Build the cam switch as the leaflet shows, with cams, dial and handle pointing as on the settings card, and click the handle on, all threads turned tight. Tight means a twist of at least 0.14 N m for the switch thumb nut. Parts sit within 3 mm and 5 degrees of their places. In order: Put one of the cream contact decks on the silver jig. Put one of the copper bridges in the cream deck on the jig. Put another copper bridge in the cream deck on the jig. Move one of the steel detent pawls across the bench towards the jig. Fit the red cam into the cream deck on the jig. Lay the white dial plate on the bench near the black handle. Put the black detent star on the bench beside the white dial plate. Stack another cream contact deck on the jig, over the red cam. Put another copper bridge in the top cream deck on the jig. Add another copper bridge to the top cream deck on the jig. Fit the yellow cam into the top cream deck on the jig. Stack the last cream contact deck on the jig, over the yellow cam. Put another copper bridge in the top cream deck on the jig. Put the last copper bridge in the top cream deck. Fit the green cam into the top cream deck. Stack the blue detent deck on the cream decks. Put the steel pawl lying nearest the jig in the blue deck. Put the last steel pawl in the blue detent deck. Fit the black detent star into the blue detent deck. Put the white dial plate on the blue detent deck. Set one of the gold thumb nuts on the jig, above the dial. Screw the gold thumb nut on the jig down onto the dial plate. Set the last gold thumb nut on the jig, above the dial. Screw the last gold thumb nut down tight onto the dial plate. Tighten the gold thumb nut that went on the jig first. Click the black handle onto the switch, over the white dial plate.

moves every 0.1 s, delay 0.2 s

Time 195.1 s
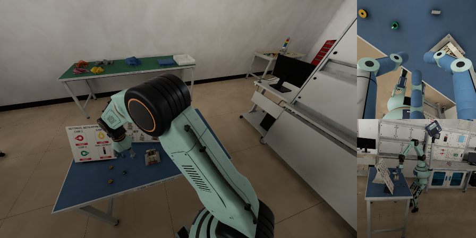C543 R430654334501600500583499556028t500478646i519511647m481511647e490541297

R483553489500483501500
R493546495500489501500
R498535499500494501500
R501518501
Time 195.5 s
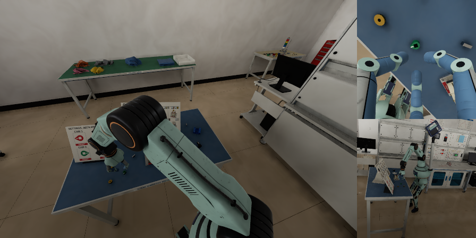C543 R421675328501600500566499575028t500478646i519511647m481511647e479554298

R501506500
hold
hold
R499506501
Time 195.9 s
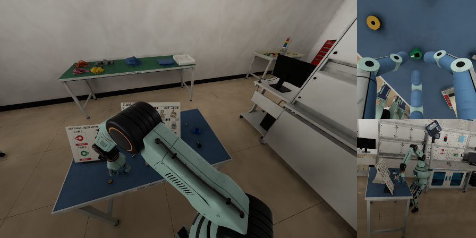C543 R421679328500600500565500576028t500478646i519511647m481511647e477556299

R499513502500501500500
R499515502
R500514500
R500510500
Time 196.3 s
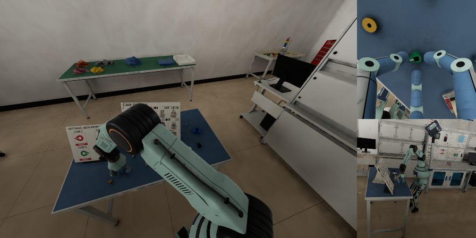C543 R421684328500600500565500576028t500478646i519511647m481511647e476560300

R500506500
hold
hold
Rt500505500i496498500m504497500
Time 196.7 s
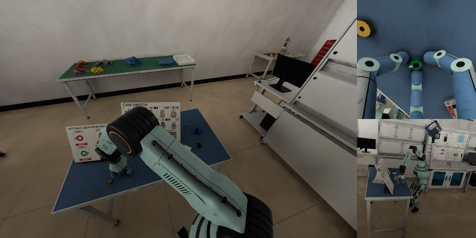C543 R421687328500600500565500576028t500478646i519511647m481511647e475561301

hold
Ri496498500m504497500
Rt500505500i495497500m505497500
Rt500505500m505497500
Ri496497500
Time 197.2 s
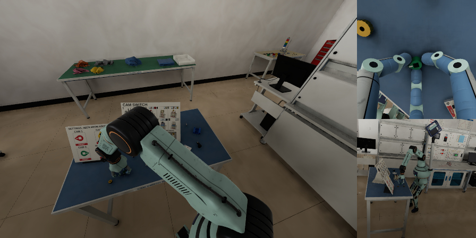C543 R421686328500600500565500576016t500484647i514508647m486508647e475561301

Rt500501499i497499498m503499498
Rt500504497i493496496m507496496
Rt500506496i491495494m509495494
Ri492495496m508495496
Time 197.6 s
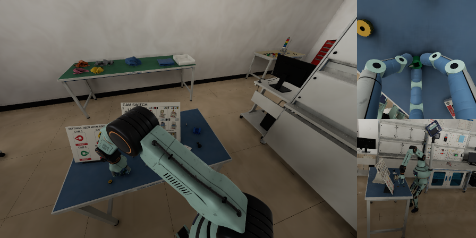C543 R421686328500600500565500576014t500484647i513507647m487507647e475561301

Ri492496496
hold
Rt500506498
hold
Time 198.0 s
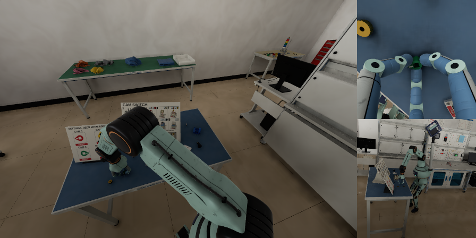C543 R421687328500600500565500576013t500485646i512507646m487507646e475561301

hold
R500485500500498500500
R501468500500493500500
R505455502500479500500
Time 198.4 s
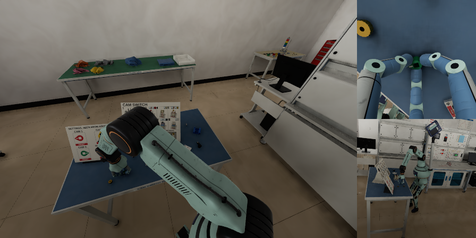C543 R421684328500600500565500576013t500485646i512507646m487507646e476560300

R510448506500465500500
R517452510499459499500
R523460514499456499500
R530472519500456499500
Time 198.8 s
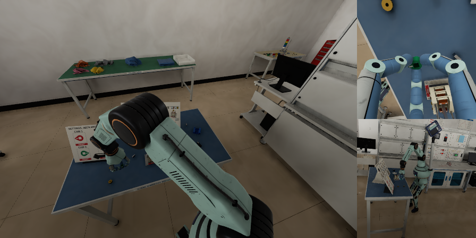C543 R425664331499600500525500597013t500485646i512507646m487507646e485546298

R535482522500457499500
R538490524500457499500
R540496525500456499500
R543500527500456499500
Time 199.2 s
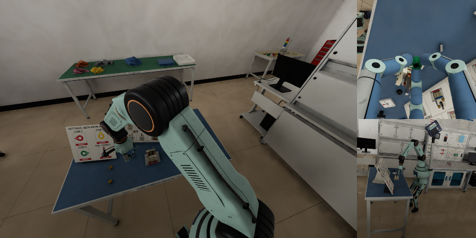C543 R441654341500600500452500588013t500485646i512507646m487507646e495538300

R543503526500460499500
R534508521500470500500
R522512514500481500500
R511509507501490499500
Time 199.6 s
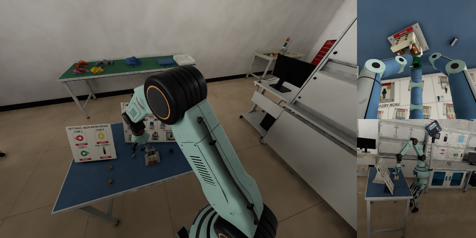C543 R456656350499600499417500556013t500485646i512507646m487507646e503536304

hold
hold
hold
hold
